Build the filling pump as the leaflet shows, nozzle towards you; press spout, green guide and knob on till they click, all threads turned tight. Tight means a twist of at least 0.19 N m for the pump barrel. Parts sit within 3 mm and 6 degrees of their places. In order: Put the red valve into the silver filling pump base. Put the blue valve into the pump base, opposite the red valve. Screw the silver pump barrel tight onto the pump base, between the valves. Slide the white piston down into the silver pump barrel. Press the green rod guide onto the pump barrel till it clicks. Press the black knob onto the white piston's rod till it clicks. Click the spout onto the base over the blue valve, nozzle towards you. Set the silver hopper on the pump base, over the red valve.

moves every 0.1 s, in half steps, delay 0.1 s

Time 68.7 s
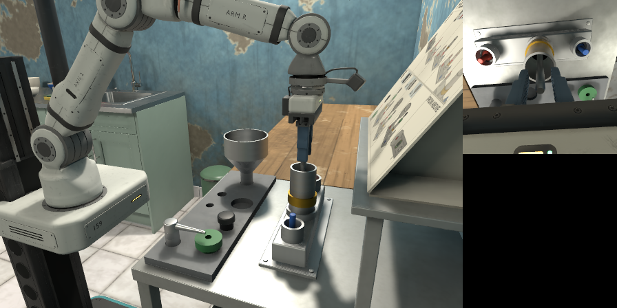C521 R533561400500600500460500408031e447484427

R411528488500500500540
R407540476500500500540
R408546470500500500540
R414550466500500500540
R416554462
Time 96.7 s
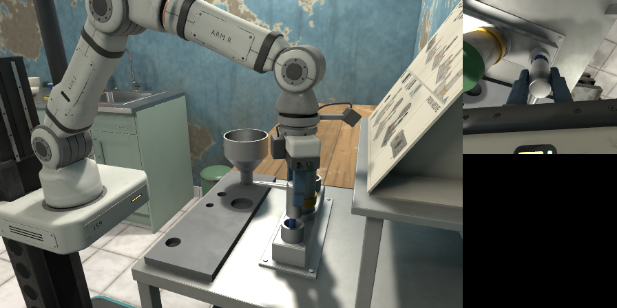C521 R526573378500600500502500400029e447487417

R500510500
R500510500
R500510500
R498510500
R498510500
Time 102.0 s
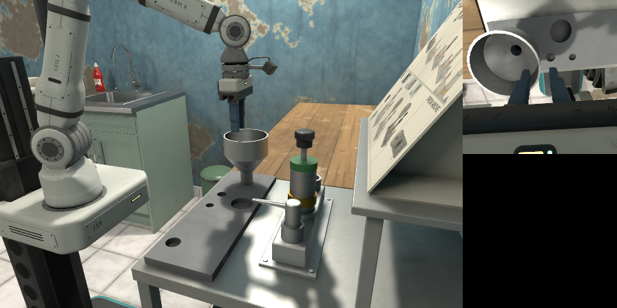C521 R501557444500600500460500408026e416466445

hold
R500518500
R500536498
R498552498
R498558498
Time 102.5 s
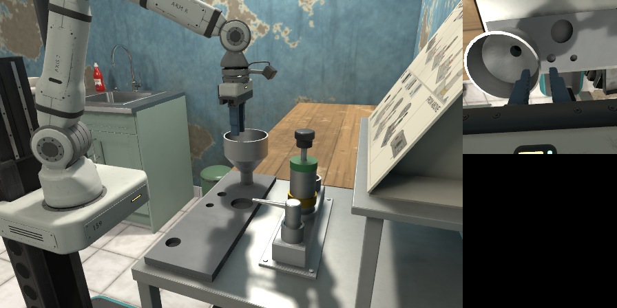C521 R501561444500600500460500408026e417466445

R500552500
R500542500
R500528500
R498518500
hold
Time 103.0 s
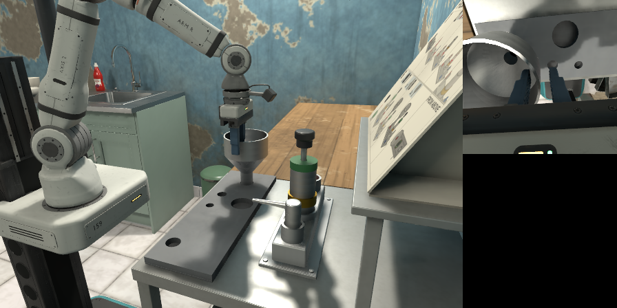C521 R501573444499600500460500408026e422468445

hold
hold
R500500500500500500474
hold
hold
hold
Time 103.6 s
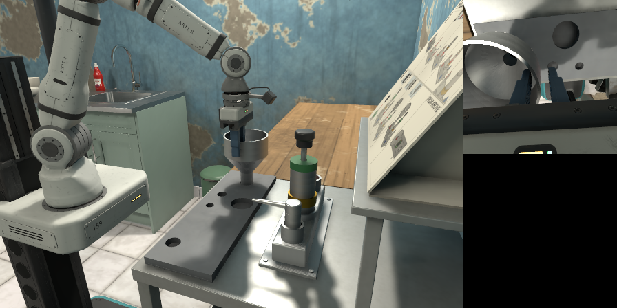C521 R501574444500600500460500408019e422468445

hold
hold
hold
hold
R500474500
R504446498
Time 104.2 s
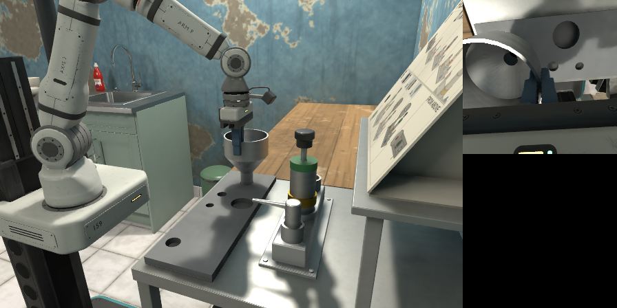C521 R501574444500600500460500408004e422468445

R517418487
R535406474
R558414459
R574432448
R583452440
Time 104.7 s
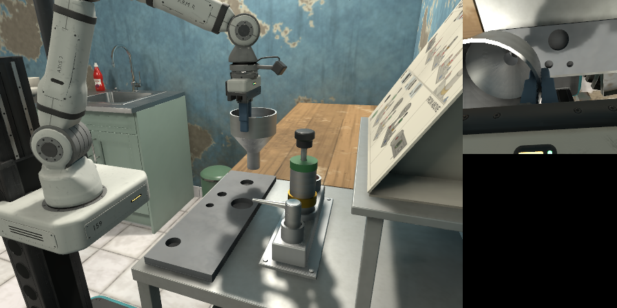C521 R508555439499600500460500408004e421468444

R589464436500500498500
R591476436
R587486438
R575494444
R562498455
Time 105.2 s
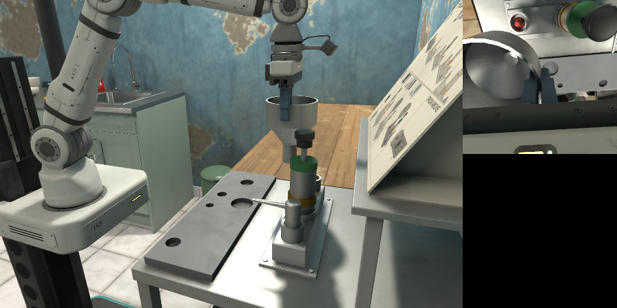C521 R531546423499600500460500408004e440477437

R543500468
R525502481
R512500493
hold
hold
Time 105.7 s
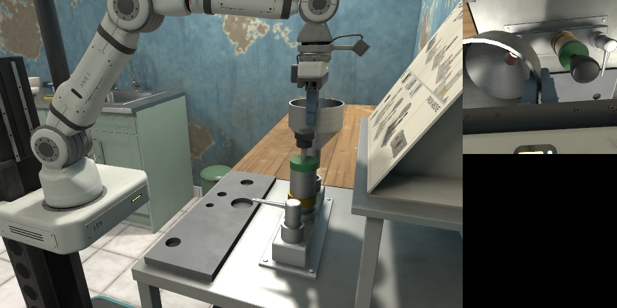C521 R541547415500600500460500408004e450485433

R498498500
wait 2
R498500500
R496502502
R496504502
R496506502
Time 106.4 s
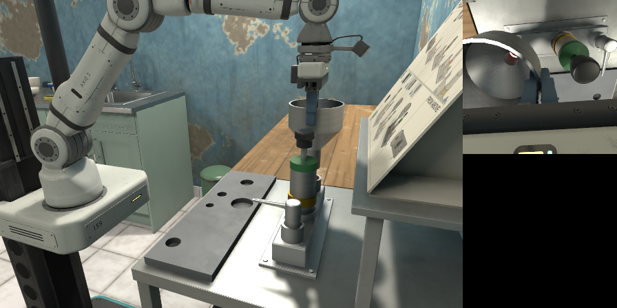C521 R541547415500600500460500408004e450485433

R498508500
R498510500
R500510500
R500510500
R500508500
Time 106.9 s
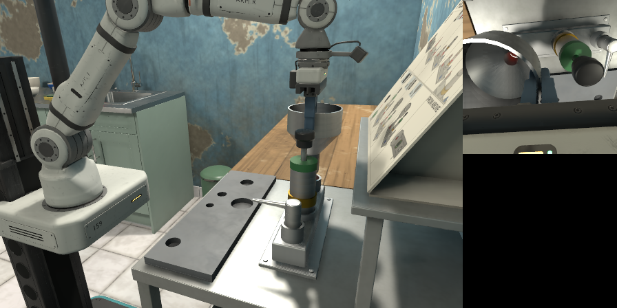C521 R540550415500600500460500408004e450485433

R498508500
R498510500
R500510500
R500510500
R500508502
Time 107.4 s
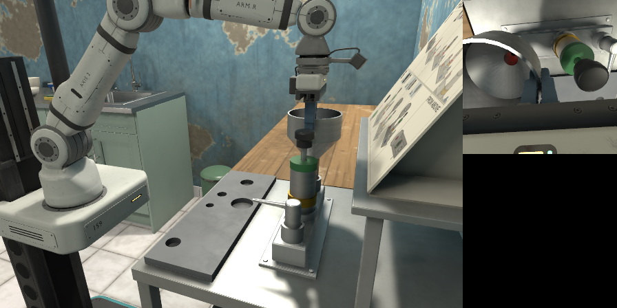C521 R540553415500600500460500408004e450485433

R498508502
R498508500
R500510500
R500510500
R500510500
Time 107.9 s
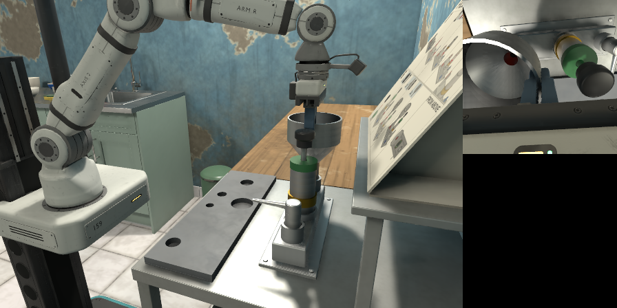C521 R540556415500600500460500408004e451485433

R498510500
R498510500
R498508500
R500506500
hold
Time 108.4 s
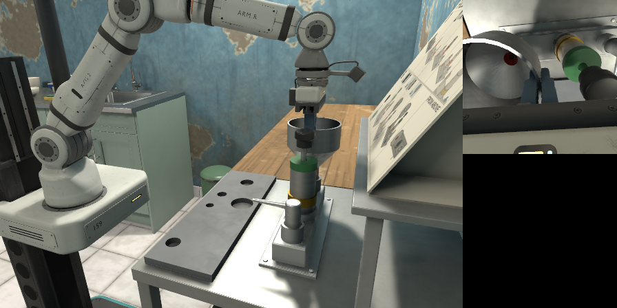C521 R540559415500600500460500408004e451486433

hold
R500498500
hold
hold
hold
R500500500500500500521
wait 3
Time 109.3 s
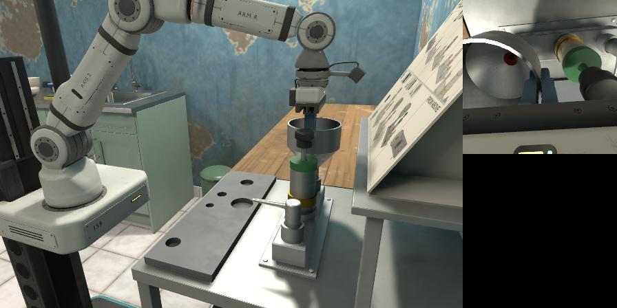C521 R540559415500600500460500408004e451486433

hold
hold
hold
hold
R490486510
R481472521500500500535
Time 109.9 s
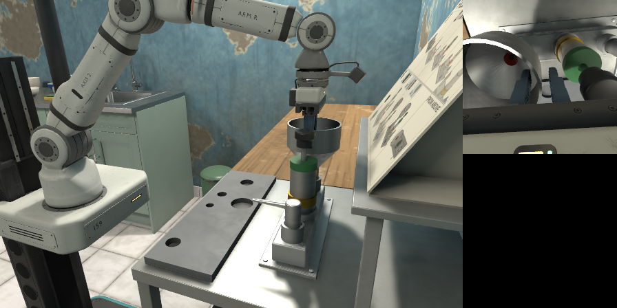C521 R540559415500600500460500408025e451486433

R465450532
R452436534
R437432527
R427438517
R416452502
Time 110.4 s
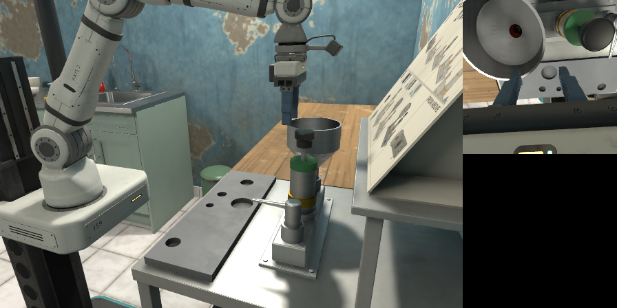C521 R529545422500600500460500408058e440477437

R411466486
R417482474
R431492471
R453500478
R469500485
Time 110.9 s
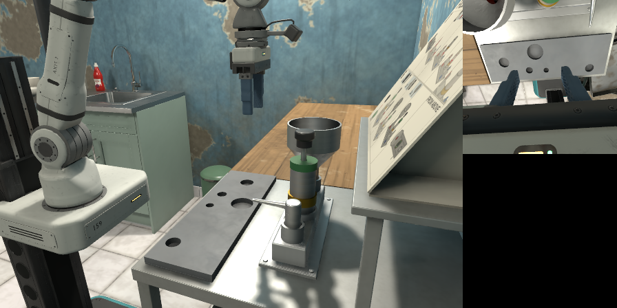C521 R508539418500600500460500408060e420468438

R486500493
hold
hold
hold
hold
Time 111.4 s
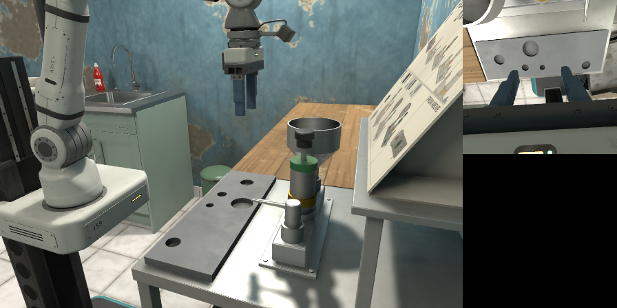C521 R506539417500600500460500408060e417467438

hold
hold
hold
hold
hold
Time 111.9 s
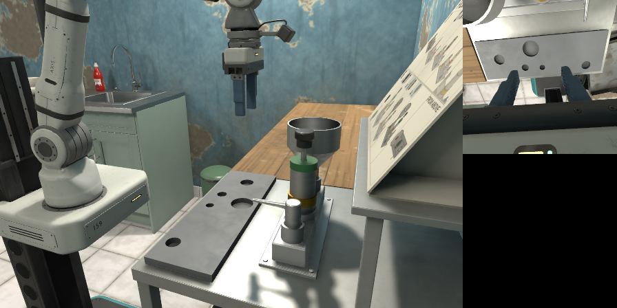C521 R506539417500600500460500408060e417467438

done
